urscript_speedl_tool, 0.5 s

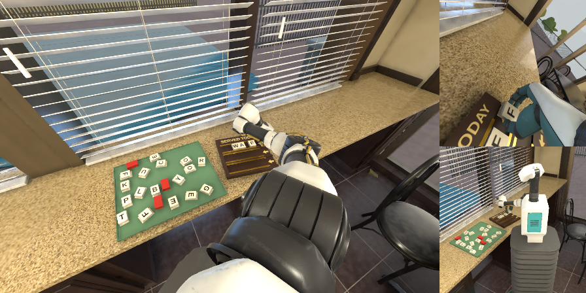R 226 628 659, 1 100 0, 97 -1 25, 29, tips 15 25 124, 23 69 125, 6 69 125, -10 42 56, -22 41 51. Base. Head -56 46. Camera 676, 0 72 69, 100 0 0

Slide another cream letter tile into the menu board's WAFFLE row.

speedl(in_tool([-0.002, 0.001, 0.021, 0.00, 0.00, 0.00]), a=5)
rq_move(218)
set_thumb([0.000, 0.000, 0.000])
set_index([0.000, 0.000, 0.000])
set_middle([0.000, 0.000, 0.000])
set_ring([0.000, 0.000, 0.000])
set_little([0.000, 0.000, 0.000])
set_base([0.000, 0.000, 0.000])
set_head([0.00, 0.00])
